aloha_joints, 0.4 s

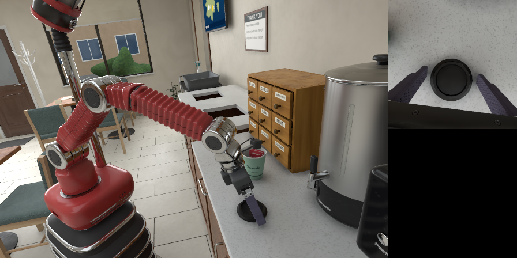R joints -10 46 67 12 52 -37, 776 181 890, 24 21 -95, 65 -76 0, 108. Camera 1002 -339 1392, -58 72 -37, 80 58 -13
[-0.178, 0.803, 1.163, 0.209, 0.904, -0.641, 0.85]

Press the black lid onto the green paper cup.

[-0.178, 0.808, 1.172, 0.211, 0.890, -0.645, 0.85]
